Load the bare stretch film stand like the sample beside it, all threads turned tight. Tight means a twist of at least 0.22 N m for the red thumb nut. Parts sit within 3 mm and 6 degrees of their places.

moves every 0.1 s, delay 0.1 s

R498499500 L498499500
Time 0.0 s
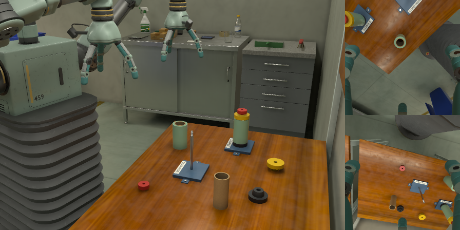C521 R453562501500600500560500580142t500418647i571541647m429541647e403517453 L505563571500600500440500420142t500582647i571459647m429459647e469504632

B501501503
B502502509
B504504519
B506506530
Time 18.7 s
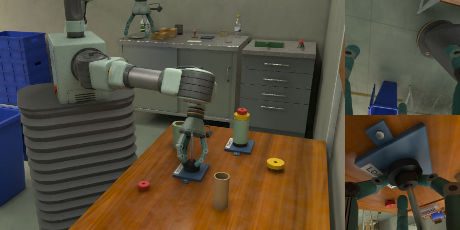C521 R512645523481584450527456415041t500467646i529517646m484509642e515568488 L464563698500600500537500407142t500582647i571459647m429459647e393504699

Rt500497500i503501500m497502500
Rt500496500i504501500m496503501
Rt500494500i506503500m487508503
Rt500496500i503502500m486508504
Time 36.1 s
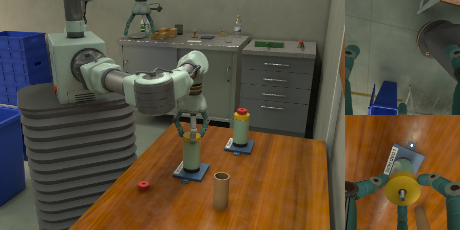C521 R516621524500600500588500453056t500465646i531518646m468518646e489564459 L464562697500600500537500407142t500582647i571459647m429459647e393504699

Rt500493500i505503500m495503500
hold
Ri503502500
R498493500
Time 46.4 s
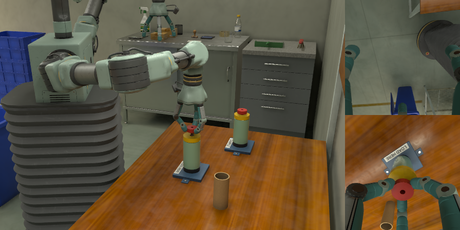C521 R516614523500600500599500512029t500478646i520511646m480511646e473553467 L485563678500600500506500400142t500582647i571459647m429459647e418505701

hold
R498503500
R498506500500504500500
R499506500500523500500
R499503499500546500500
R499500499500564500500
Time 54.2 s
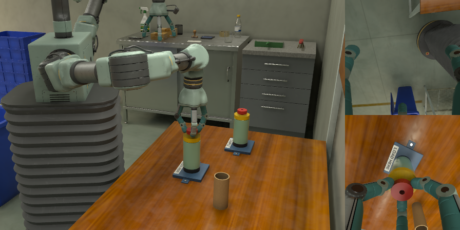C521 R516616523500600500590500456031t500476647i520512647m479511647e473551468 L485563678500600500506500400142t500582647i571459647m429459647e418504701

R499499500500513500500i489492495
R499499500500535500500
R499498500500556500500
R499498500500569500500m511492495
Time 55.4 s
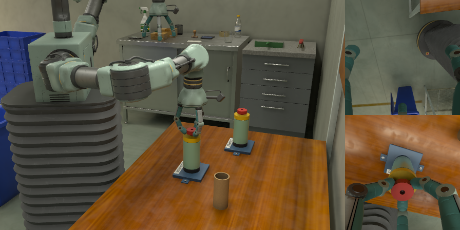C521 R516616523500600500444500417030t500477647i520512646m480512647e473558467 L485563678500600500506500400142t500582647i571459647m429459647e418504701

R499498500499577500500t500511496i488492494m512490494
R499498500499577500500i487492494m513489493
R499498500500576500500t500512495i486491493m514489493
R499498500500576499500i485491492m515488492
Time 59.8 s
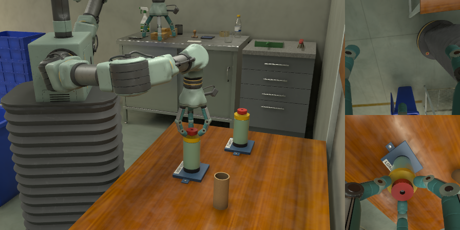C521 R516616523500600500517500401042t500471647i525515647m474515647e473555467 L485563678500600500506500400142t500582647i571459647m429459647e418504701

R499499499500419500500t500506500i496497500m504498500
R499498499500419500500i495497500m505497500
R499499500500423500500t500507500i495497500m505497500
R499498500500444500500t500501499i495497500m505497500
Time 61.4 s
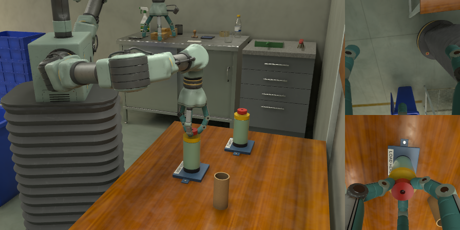C521 R516616523500600500561500421029t500478647i520512647m481512646e473552468 L485563678500600500506500400142t500582647i571459647m429459647e418504701

R499499500500578499500
R500499500500578500500
R499499499500578500500t500514494m516489491
R500499499500578500500
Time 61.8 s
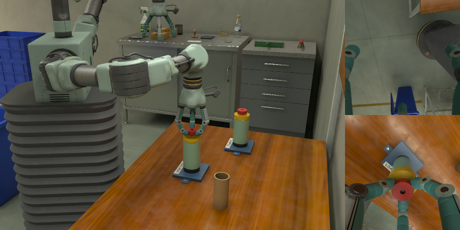C521 R516616523500600500480500402029t500478647i520512647m481512646e473556467 L485563678500600500506500400142t500582647i571459647m429459647e418504701

R499499499499578500500
R499499500499577500500
R499499500500577500500
R499499499500577500500
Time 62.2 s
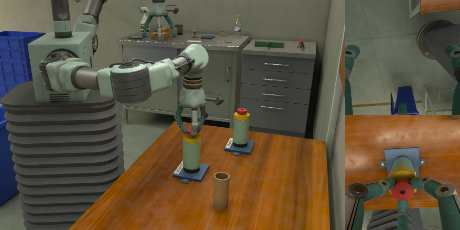C521 R516616523500600500414500450029t500478647i520512647m481512646e474560467 L485563678500600500506500400142t500582647i571459647m429459647e418504701

R499499499500578500500
R499499499500578500500
R499499499500578500500
R499499499500578500500
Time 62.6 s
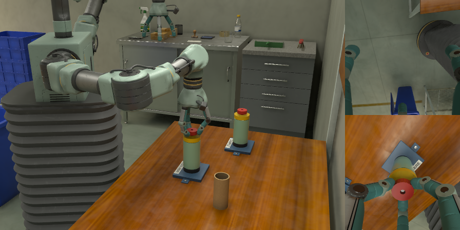C521 R516616523500600500402500521029t500478647i520512647m481512646e474564467 L485563678500600500506500400142t500582647i571459647m429459647e418504701

R499499500500578500500m515488492
R499499500500578500500
R499499500500578500500
R499499500500577500500
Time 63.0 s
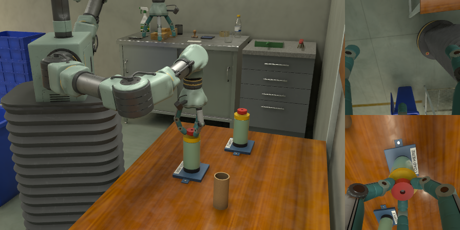C521 R516617523500600500452500588029t500478647i520512647m481512646e474569467 L485563678500600500506500400142t500582647i571459647m429459647e418504701

R499499500500577500500
R499499500500577500500
R499499500500578500500
R499499500500578500500t500507497i491495496m508494496
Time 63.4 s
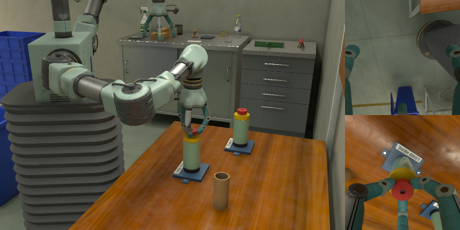C521 R516617523500600500543500590029t500477647i520512647m481512646e475574468 L485563678500600500506500400142t500582647i571459647m429459647e418504701

R499499500500578500500t500501500i499500500m500500501
R499499500500565500500t500499500i501501500m499501500
R499499500500542500500t500498500i502502500m498501500
Rt500497499i503502499m497501499
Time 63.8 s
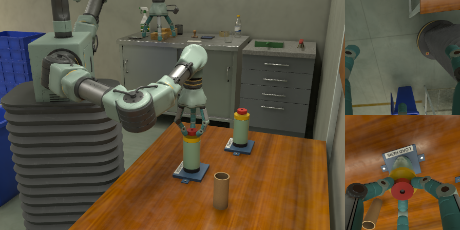C521 R516617523500600500595500532033t500475647i521512647m479513647e476579469 L485563678500600500506500400142t500582647i571459647m429459647e418504701

R499499500500507500500t500495500i504502500m495502500
Rt500496500m496502500
Rt500498500i502501500
Rm499500500
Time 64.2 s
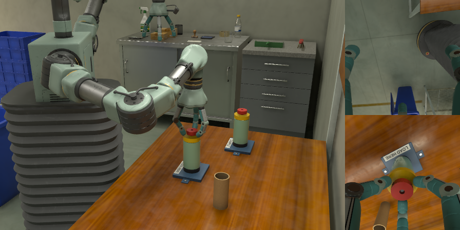C521 R516617523500600500598500522041t500471647i525514647m476514647e476580470 L485563678500600500506500400142t500582647i571459647m429459647e418504701

R499499499500496500500
R499499499500476500500
R499499499500453500500
R499498500500434500500
R498498500500426500500
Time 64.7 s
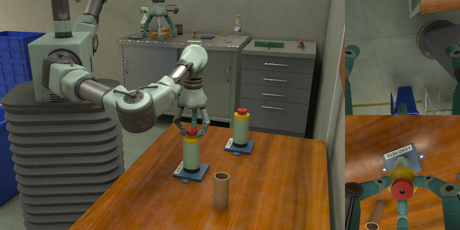C521 R516617523500600500592500540043t500471647i525515647m475515647e476579469 L485563678500600500506500400142t500582647i571459647m429459647e418504701

R498498500500423500500
R498499500501422500500
R499499500501422500500
R499499500501422500500
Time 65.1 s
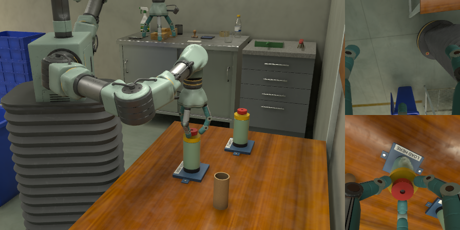C521 R516617523500600500543500590043t500471647i525515647m475515647e475573468 L485563678500600500506500400142t500582647i571459647m429459647e418504701

R499499499500422500500
R499499499500422500500
R499498499500422500500
R499498500500422500500
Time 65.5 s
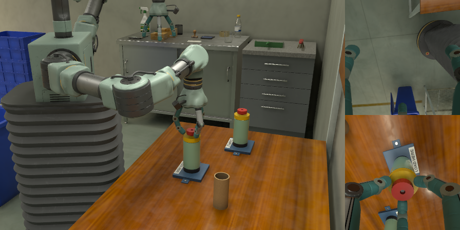C521 R516617523500600500450500587043t500471647i525515647m475515647e474568467 L485563678500600500506500400142t500582647i571459647m429459647e418504701

R499498500500422500500
R499499500500422500500
R499499500501422500500
R499499500501422500500
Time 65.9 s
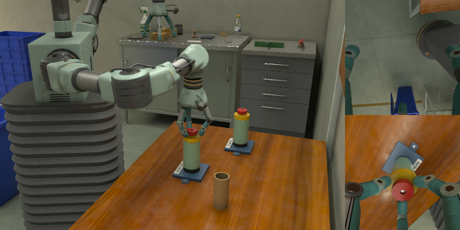C521 R516617523500600500402500520043t500471647i525515647m475515647e474563467 L485563678500600500506500400142t500582647i571459647m429459647e418504701

R499499500501422500500
R499499499500422500500
R499498500500422500500
R499498500500422500500
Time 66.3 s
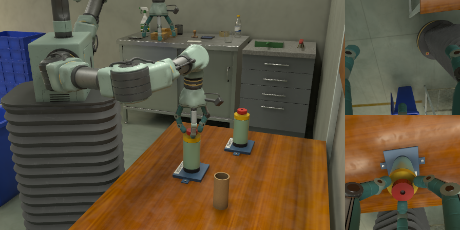C521 R516617523500600500421500439043t500471647i525515647m475515647e474559467 L485563678500600500506500400142t500582647i571459647m429459647e418504701

R498498500501422500500
R499499500501421500500
R498499499501421500500
R499499499500422500500t500505500i496498500m504498500
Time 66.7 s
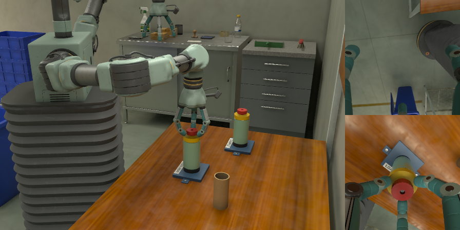C521 R516617523500600500494500400043t500471647i525515647m475515647e473555467 L485563678500600500506500400142t500582647i571459647m429459647e418504701

R499499500500422500500
R499499500500426500500t500505500i496497500m505498500
R499499500500445500500t500501500i496497500m505497500
Ri496497500m504497500
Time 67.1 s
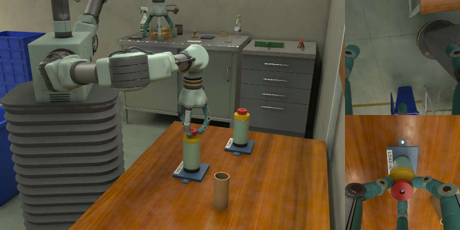C521 R516617523500600500571500430034t500475647i522513647m478513647e473552468 L485563678500600500506500400142t500582647i571459647m429459647e418504701

Rt500502500i499500500m501499500
Rt500507498i494496497m507497497
Rt500512495i488492493m514494493
Rt500515493i484489491m518492491
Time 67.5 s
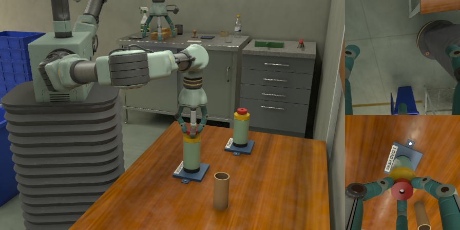C521 R516617523500600500587500451032t500475647i520512647m479511647e473551468 L485563678500600500506500400142t500582647i571459647m429459647e418504701

R499498500500512500500t500510496i489492495m512495495
R499498500500535500500
R499498500500557499500
R499498500500571499500i488494495m511493495
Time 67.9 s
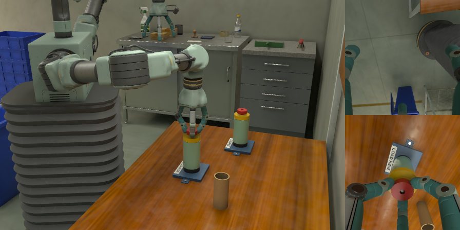C521 R516617523500600499582500442030t500477646i520511646m481512646e473551468 L485563678500600500506500400142t500582647i571459647m429459647e418504701

R499498500500577499500t500510496i487493494
R500499500500579500500i488494495
R500498500500579500500
R500498500500579500500t500509497
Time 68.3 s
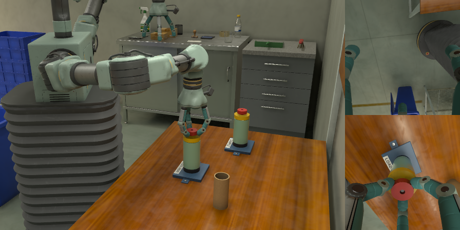C521 R516617523500600500516500401030t500477646i520511646m481512646e473554467 L485563678500600500506500400142t500582647i571459647m429459647e418504701

R499498500500579500500t500510496i487492494m513492494
R500499500500579499500t500512495i485491492m515491492
R500499500500579500500t500513495i484490492m516490492
R500498499499579500500
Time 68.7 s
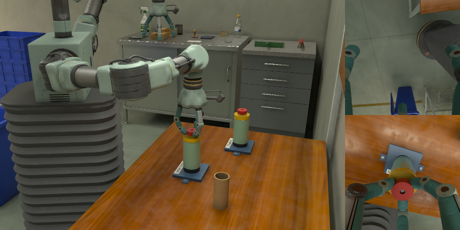C521 R516617523499600500444500417030t500477646i520511646m481512647e473558467 L485563678500600500506500400142t500582647i571459647m429459647e418504701

R499498499500579500500
R499498499499579500500
R499499499500578500500
R499499499500578500500
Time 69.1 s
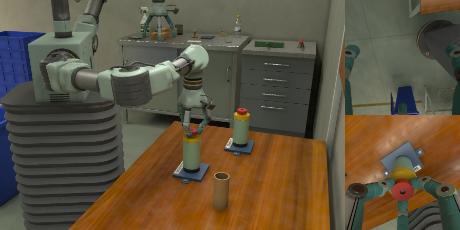C521 R516617523500600500400500499029t500477646i520511646m481512646e474562467 L485563678500600500506500400142t500582647i571459647m429459647e418504701

R499499499500579500500
R499499499499579500500
R499498500499579500500
R499498500499579500500t500510496i485492493m513491493
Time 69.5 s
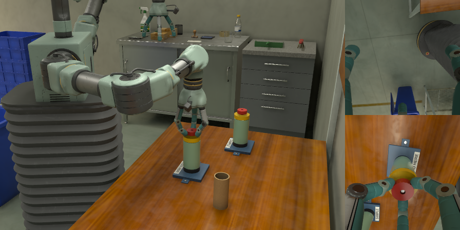C521 R516617523500600500434500575029t500478646i520511646m481512646e474567467 L485563678500600500506500400142t500582647i571459647m429459647e418504701

R499499500500579500500t500509496i487493494m511492494
R499499499500579500500
R499499499500578500500t500509496i487494494m510493495e504521506
R499498499500578500500
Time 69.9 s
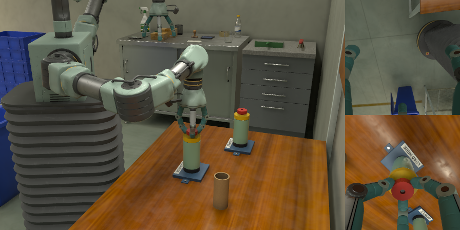C521 R516617523500600500514500599030t500477646i520511646m481512646e475572468 L485563678500600500506500400142t500582647i571459647m429459647e418504701

R499499500500578500500t500504499i493497498m505496498
R499499500500579500500t500500501i500499500m500499500
R498499500500566500500t500499500i501501500m499501500
R498499500500543500500t500498500i502502500m498501500
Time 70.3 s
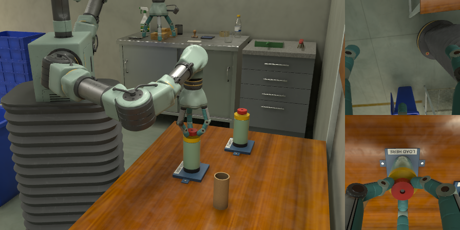C521 R516617523500600500584500554031t500476647i521511647m481512647e476578469 L485563678500600500506500400142t500582647i571459647m429459647e418504701

R498499500500521500500t500497499i503502500m497502500
Rt500496500i503502500m496502500
hold
R499499500t500499500
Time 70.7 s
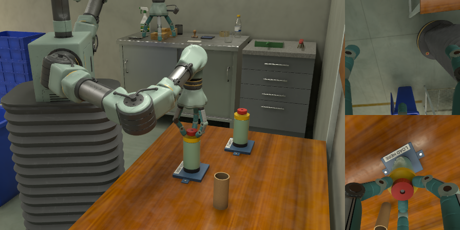C521 R516617523500600500598500519039t500472647i524513647m478514647e476581470 L485563678500600500506500400142t500582647i571459647m429459647e418504701

R499499500500496500500i500501500m498500500
R499499500500477500500
R499499500500454500500
R499498499500436500500t500499500
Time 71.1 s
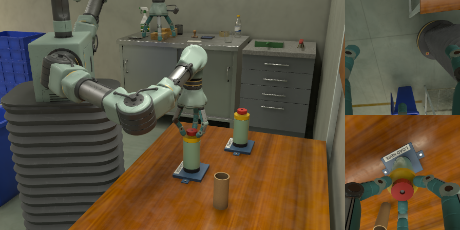C521 R516617523500600500597500524042t500471647i525514647m475515647e476580470 L485563678500600500506500400142t500582647i571459647m429459647e418504701

R499498499500428500500
R499498499500426500500e499486497
R499499500500425500500
R499499500501425500500
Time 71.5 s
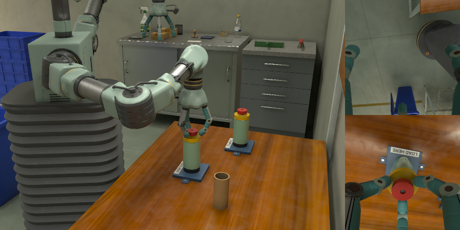C521 R516617523500600500565500576042t500471647i525514647m475515647e475575468 L485563678500600500506500400142t500582647i571459647m429459647e418504701

R499499500501425500500
R499499500501425500500
R499499500500425500500
R499498500500425500500
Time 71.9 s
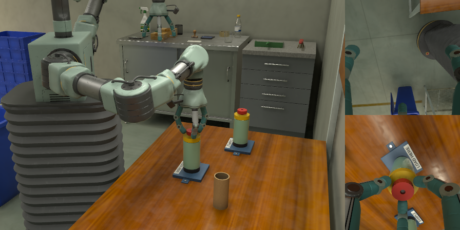C521 R516617523500600500488500599042t500471647i525514647m475515647e475571468 L485563678500600500506500400142t500582647i571459647m429459647e418504701

R499498500500425500500
R499498500501425500500
R499499499501425500500
R499499499501425500500
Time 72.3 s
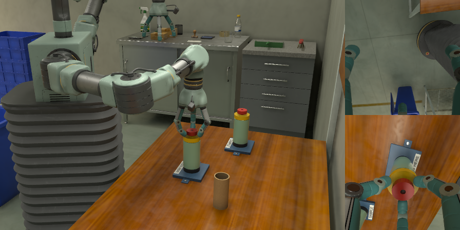C521 R516617523499600500419500559042t500471647i525514647m475515647e474566467 L485563678500600500506500400142t500582647i571459647m429459647e418504701

R499499499500424499500
R498499500500424499500
R498499500500424499500
R498498500500425500500
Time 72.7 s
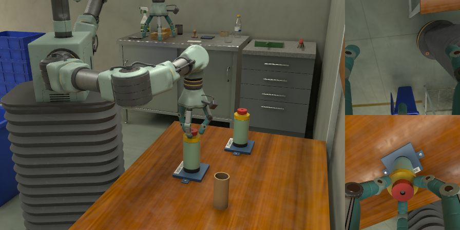C521 R516617523500600500404500471042t500471647i525514647m475515647e474561467 L485563678500600500506500400142t500582647i571459647m429459647e418504701

R499499500500425500500
R499498500500425500500
R499499500500425500500
R499499500500424500500
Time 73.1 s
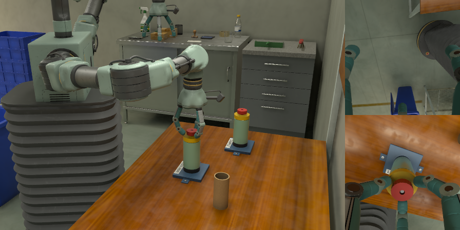C521 R516617523500600500456500410042t500471647i525514647m475515647e473557467 L485563678500600500506500400142t500582647i571459647m429459647e418504701

R499499500500424500500t500505500i496498500m504498500
R499499500500424500500t500506500i495497500m505497500
R499498500500429500500t500506500i495497500
R499498500500448501500t500506500i495497500m505497500
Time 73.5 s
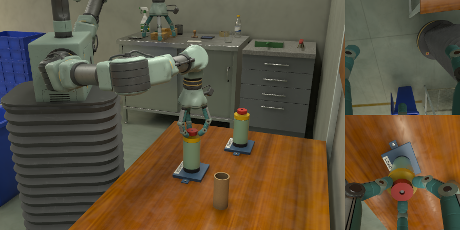C521 R516617523500600500537499407036t500474647i522513647m477513647e473554467 L485563678500600500506500400142t500582647i571459647m429459647e418504701

R499498499500470500500t500502499i498499499m502499499
R499499499t500509496i490493495m511494495
Rt500516492i481488489m520489489
Rt500521490i476485485m525486485
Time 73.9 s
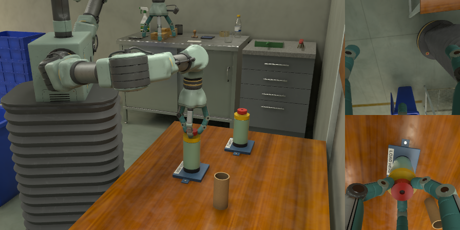C521 R516617523500600500574500433031t500476647i520512647m479512647e473552468 L485563678500600500506500400142t500582647i571459647m429459647e418504701

Rm524487486
R499498500500513500500i477486486
R499498500500536500500m523487487
R499498500500559500500
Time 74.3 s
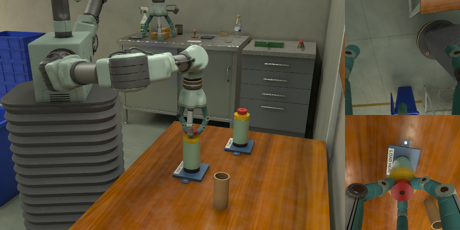C521 R516617523500600500573500432029t500477646i519511646m480512646e473552468 L485563678500600500506500400142t500582647i571459647m429459647e418504701

R499498500500573500500
R499498500500579500500
R499498500500580500500
R499498500500581500500i476488486m522485487
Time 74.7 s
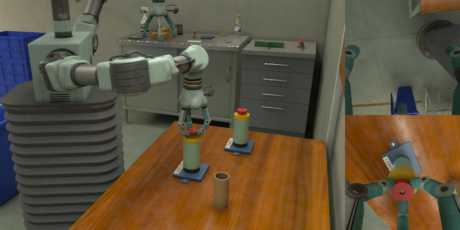C521 R516617523500600500513500401029t500477646i520510646m481512646e473555467 L485563678500600500506500400142t500582647i571459647m429459647e418504701

R499498500500581500500
R499498500499581500500
R499498500499581500500
R499498500499580500500
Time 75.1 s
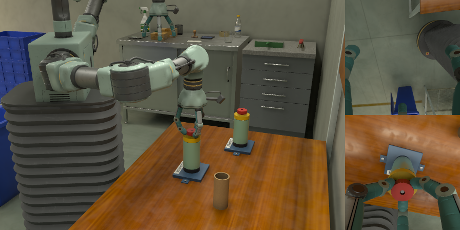C521 R516617523500600500440500420029t500478646i520511646m481512646e473559467 L485563678500600500506500400142t500582647i571459647m429459647e418504701

R499497500500580500500
R499498500500580500500
R499498500500581500500
R499498500499576500500
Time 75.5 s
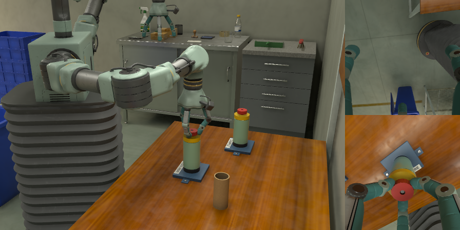C521 R516617523500600500400500506029t500478646i520511646m481512646e474563467 L485563678500600500506500400142t500582647i571459647m429459647e418504701

R499497500499566500500
R499497500500556500500
R499497500500550500500
R499497500500548500500
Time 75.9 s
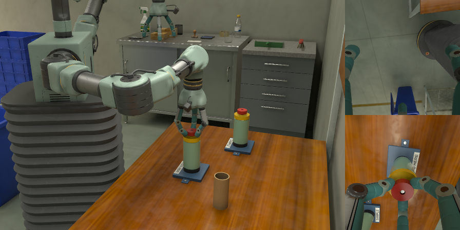C521 R516617523500600500427500568029t500478646i520511646m481512646e474567467 L485563678500600500506500400142t500582647i571459647m429459647e418504701

R499497500500548500500i475488486m521484487
R499498500500548500500
R499497500500547500500
R499497500499547500500
